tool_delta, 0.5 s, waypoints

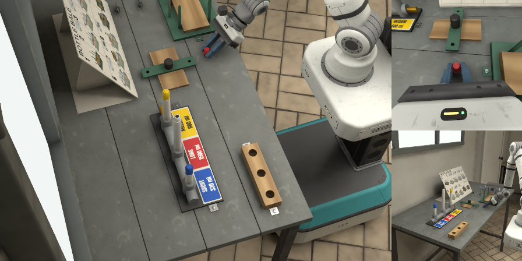R 62 1599 1299, -66 66 -36, -48 1 88, 20. Base. Camera 1617, 1 85 53, 100 -1 0

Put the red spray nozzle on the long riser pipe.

R539473485501500499481 B500500500
